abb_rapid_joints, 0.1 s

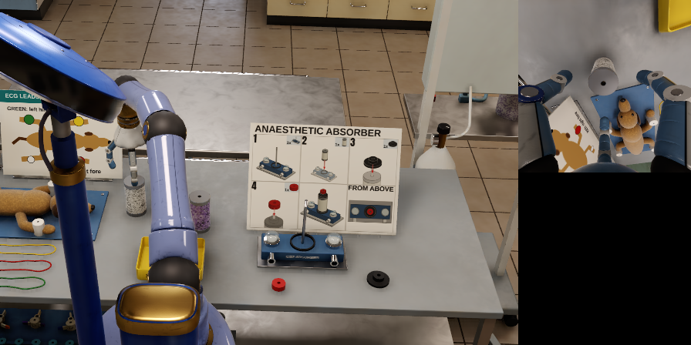R joints -6 52 24 58 -19 73 -106, 634 175 152, 0 0 -100, -68 74 0, 104, tips 0 -60 147, 52 30 146, -52 30 147. Torso joints 567. Base. Camera -1065 -146 1391, 81 -1 -59, 1 -100 3
MoveAbsJ [-5.8,52.5,23.6,58.1,-19.4,73.1,-105.9], vmax, fine, tool0;
g_MoveTo 103.7;
Set_thumb [0.0,-59.9,146.6];
Set_index [51.6,29.5,146.3];
Set_middle [-52.2,30.1,146.5];
Set_torso [567.3];
Set_base [0.0,0.0,0.0];

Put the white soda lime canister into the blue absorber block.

MoveAbsJ [-4.0,53.5,27.6,58.5,-23.0,73.0,-125.6], vmax, fine, tool0;
Set_thumb [0.0,-59.7,146.3];
Set_index [51.8,29.6,146.3];
Set_middle [-52.2,30.3,146.2];
